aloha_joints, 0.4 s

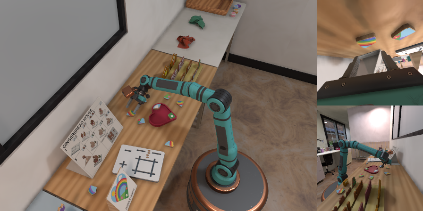R joints 28 13 97 52 72 -101, 783 -199 60, 43 62 -65, -82 57 0, 63. Base. Camera 454 975 1453, 7 -66 -75, -99 -12 1
[0.495, 0.221, 1.690, 0.912, 1.265, -1.768, 0.57, 0.000, 0.000, 0.000]

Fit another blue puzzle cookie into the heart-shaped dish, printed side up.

[0.494, 0.227, 1.712, 0.921, 1.243, -1.784, 0.57, 0.000, 0.000, 0.000]
